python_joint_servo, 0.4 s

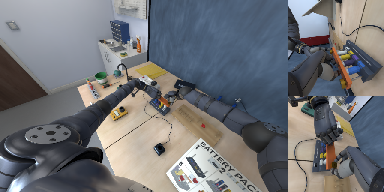R joints 76 2 -97 58 66 -42 26, 637 101 119, 0 0 -100, 77 64 -1, 10, tips 13 28 125, 15 61 125, 7 45 69, -10 41 62, -22 40 56. L joints 44 29 -33 52 104 -69 -148, 670 201 113, 70 -40 -60, 49 87 -1, 1, tips 15 -35 124, 16 -59 125, 7 -43 74, -9 -40 66, -22 -39 60. Torso joints 713. Base. Head 29 46. Camera 118 38 686, 62 33 -71, 48 -88 0
right.servo_j([1.327, 0.039, -1.700, 1.006, 1.160, -0.730, 0.456])
right.gripper.move(0.010)
right.move_thumb(0.013, 0.028, 0.125)
right.move_index(0.015, 0.061, 0.125)
right.move_middle(0.007, 0.045, 0.069)
right.move_ring(-0.010, 0.041, 0.062)
right.move_little(-0.022, 0.040, 0.056)
left.servo_j([0.773, 0.509, -0.576, 0.913, 1.810, -1.206, -2.589])
left.gripper.move(0.001)
left.move_thumb(0.015, -0.035, 0.124)
left.move_index(0.016, -0.059, 0.125)
left.move_middle(0.007, -0.043, 0.074)
left.move_ring(-0.009, -0.040, 0.066)
left.move_little(-0.022, -0.039, 0.060)
torso.move(0.713)
base.move(0.000, 0.000, 0.000)
head.move(0.498, 0.798)

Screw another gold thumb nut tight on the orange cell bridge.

right.servo_j([1.325, 0.031, -1.697, 0.987, 1.170, -0.728, 0.442])
right.gripper.move(0.017)
right.move_thumb(0.009, 0.025, 0.124)
right.move_index(0.022, 0.066, 0.125)
right.move_middle(0.007, 0.045, 0.068)
right.move_ring(-0.010, 0.041, 0.061)
left.servo_j([0.779, 0.496, -0.588, 0.878, 1.797, -1.208, -2.601])
left.gripper.move(0.003)
left.move_thumb(0.015, -0.035, 0.125)
left.move_index(0.018, -0.063, 0.127)
left.move_little(-0.021, -0.039, 0.059)
